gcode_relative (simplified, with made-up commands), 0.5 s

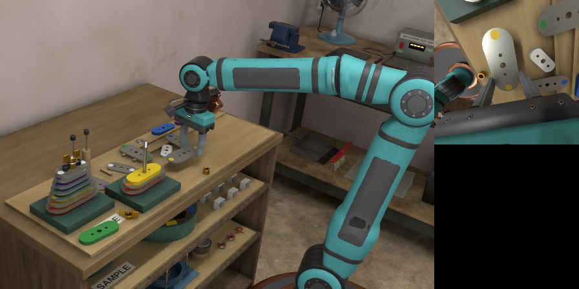R 480 142 68, 0 0 -100, 100 1 0, 52. Camera -362 1136 772, 53 -71 -47, -76 -64 10

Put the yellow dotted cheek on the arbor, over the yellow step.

G91 G1 X-8.0 Y82.9 Z92.5 A0.0 B0.1 C2.4 S44.2
